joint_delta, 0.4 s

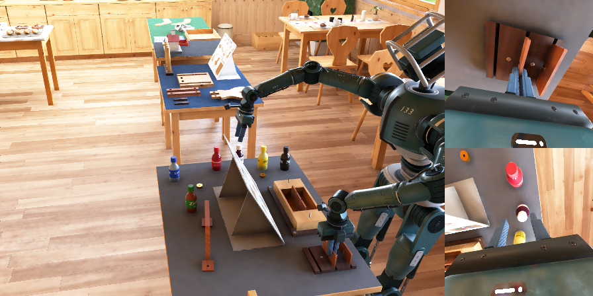R joints 101 43 -122 58 -71 62 9, 618 -401 1015, 21 1 -98, 1 -100 -1, 46. L joints 94 50 -124 98 -92 59 -43, 449 283 898, 0 1 -100, -100 1 0, 5. Torso joints 483. Base. Camera 1047 1312 1904, -18 -86 -47, -98 20 1

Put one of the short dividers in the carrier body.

R500501500501500500500500 L521509508515509523502495
